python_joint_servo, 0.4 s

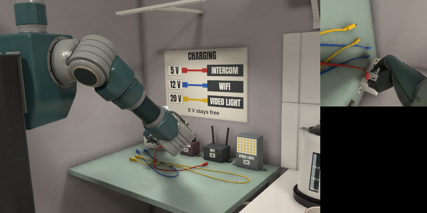R joints 40 24 -44 75 43 -41 -62, 702 -71 54, 66 -20 -72, 23 97 -5, 13, tips 15 27 124, 15 68 126, 6 43 74, -10 41 66, -22 40 59. Torso joints 852. Base. Camera -595 -589 455, 92 36 -17, 35 -93 -5
arm.servo_j([0.697, 0.411, -0.772, 1.315, 0.754, -0.711, -1.087])
arm.gripper.move(0.013)
arm.move_thumb(0.015, 0.027, 0.124)
arm.move_index(0.015, 0.068, 0.126)
arm.move_middle(0.006, 0.043, 0.074)
arm.move_ring(-0.010, 0.041, 0.066)
arm.move_little(-0.022, 0.040, 0.059)
torso.move(0.852)
base.move(0.000, 0.000, 0.000)

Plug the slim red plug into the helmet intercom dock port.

arm.servo_j([0.659, 0.447, -0.754, 1.493, 0.671, -0.812, -0.969])
arm.move_thumb(0.015, 0.027, 0.125)
arm.move_index(0.015, 0.067, 0.126)
arm.move_middle(0.006, 0.044, 0.075)
arm.move_ring(-0.010, 0.041, 0.065)
arm.move_little(-0.021, 0.040, 0.059)
